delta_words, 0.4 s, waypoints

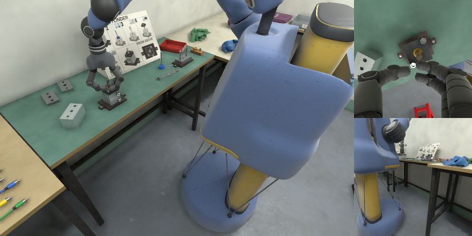R -292 516 715, 0 100 0, 91 1 42, 10, tips 0 -17 158, 15 15 160, -15 15 160. Base. Camera 1420, 3 69 72, 100 -4 0

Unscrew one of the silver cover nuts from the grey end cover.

R left 5 down 3 near 1 cw 42 open 3t500499500i500501500m500502500
